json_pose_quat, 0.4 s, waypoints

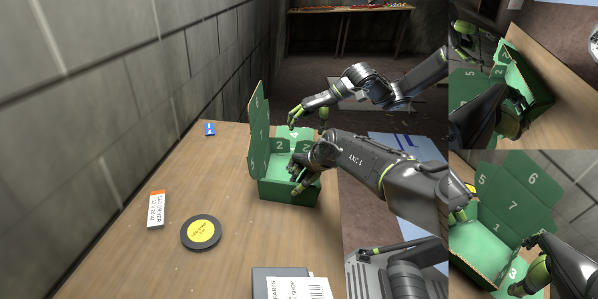R 458 -129 918, 19 5 -98, 97 17 20, 83, tips 15 -2 124, 23 96 126, 6 96 125, -10 40 66, -21 39 59. L 468 104 852, 41 19 -89, -9 98 17, 20, tips 12 -28 123, 23 -65 124, 5 -63 123, -10 -43 56, -22 -41 51. Base. Camera 471 654 1356, 28 -78 -56, -95 -30 -6
{"right": {"position": [0.458, -0.129, 0.918], "rotation": [0.059, 0.641, 0.761, 0.081], "gripper": 0.083, "thumb": [0.015, -0.002, 0.124], "index": [0.023, 0.096, 0.126], "middle": [0.006, 0.096, 0.125], "ring": [-0.010, 0.040, 0.066], "little": [-0.021, 0.039, 0.059]}, "left": {"position": [0.468, 0.104, 0.852], "rotation": [0.213, -0.026, 0.972, 0.094], "gripper": 0.020, "thumb": [0.012, -0.028, 0.123], "index": [0.023, -0.065, 0.124], "middle": [0.005, -0.063, 0.123], "ring": [-0.010, -0.043, 0.056], "little": [-0.022, -0.041, 0.051]}, "base": [0.000, 0.000, 0.000]}

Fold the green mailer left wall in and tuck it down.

{"right": {"position": [0.456, -0.119, 0.917], "rotation": [0.068, 0.685, 0.721, 0.082], "gripper": 0.084, "middle": [0.006, 0.097, 0.125], "little": [-0.021, 0.040, 0.059]}, "left": {"position": [0.467, 0.109, 0.840], "rotation": [0.207, -0.025, 0.972, 0.108], "gripper": 0.006, "thumb": [0.020, -0.070, 0.102], "index": [0.021, -0.045, 0.117], "middle": [0.005, -0.046, 0.115]}}
